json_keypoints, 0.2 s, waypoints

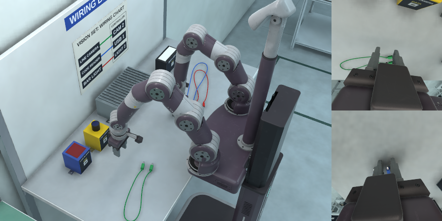R 356 -159 834, -1 0 -100, 98 21 -1, 24. L 417 256 950, 11 -10 -99, -1 -99 10, 38. Base. Camera -277 1141 2312, 33 -62 -71, -87 -49 2
{"right": {"points": [356.7, -159.1, 954.3, 334.4, -163.9, 834.5, 377.0, -154.9, 834.1]}, "left": {"points": [403.9, 268.9, 1068.3, 416.5, 227.4, 952.7, 416.8, 285.4, 946.6]}, "base": [0.0, 0.0, 0.000]}

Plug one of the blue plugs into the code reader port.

{"right": {"points": [356.6, -159.1, 954.4, 336.8, -163.4, 834.6, 374.5, -155.4, 834.2]}, "left": {"points": [404.0, 268.9, 1068.3, 416.5, 227.4, 952.6, 416.9, 285.4, 946.6]}, "base": [0.1, 0.0, 0.000]}
